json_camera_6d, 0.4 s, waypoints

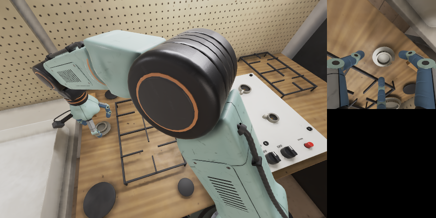R -267 60 539, 0 61 79, -41 -72 56, 88, tips 0 -52 146, 45 26 146, -45 26 146. Base. Head -17 53. Camera 1350, 0 -61 -79
{"arm": {"position": [-0.267, 0.060, 0.539], "rotation": [-0.912, 0.325, -0.251, -0.410, -0.723, 0.555], "gripper": 0.088, "thumb": [0.000, -0.052, 0.146], "index": [0.045, 0.026, 0.146], "middle": [-0.045, 0.026, 0.146]}, "base": [0.000, 0.000, 0.000], "head": [-0.300, 0.918]}

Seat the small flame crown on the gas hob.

{"arm": {"position": [-0.269, 0.064, 0.552], "rotation": [-0.912, 0.325, -0.251, -0.410, -0.723, 0.555], "gripper": 0.072, "thumb": [0.000, -0.042, 0.146], "index": [0.036, 0.021, 0.146], "middle": [-0.036, 0.021, 0.146]}, "base": [0.000, 0.000, 0.000], "head": [-0.300, 0.918]}
